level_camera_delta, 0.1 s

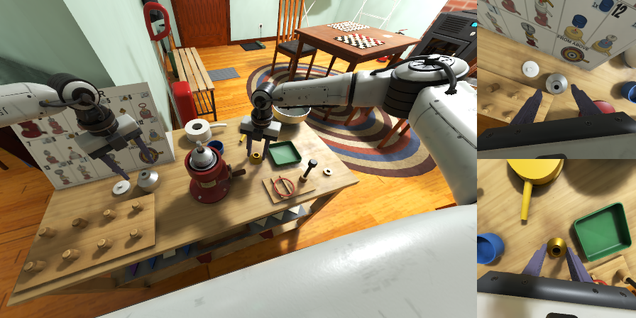R 74 500 418, 0 100 0, 95 0 -32, 50. L -330 426 303, 0 100 0, 66 0 75, 75. Base. Head -15 52. Camera 520, 0 78 62, 100 0 0

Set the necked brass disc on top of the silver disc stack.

R500500500500500500470 L500500500
